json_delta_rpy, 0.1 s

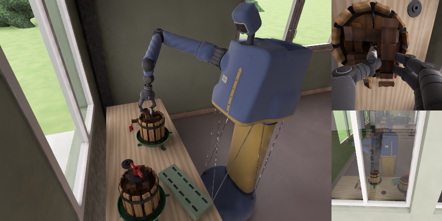R 635 -334 317, 16 0 -99, 98 -10 16, 24, tips 0 -23 176, 15 23 178, -15 23 177. Base. Camera 890 893 1095, -27 -80 -54, -94 34 -4

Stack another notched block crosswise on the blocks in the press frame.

{"arm": {"position": {"x": 0.1, "y": 0.1, "z": -2.5}, "grip": 0.06}}
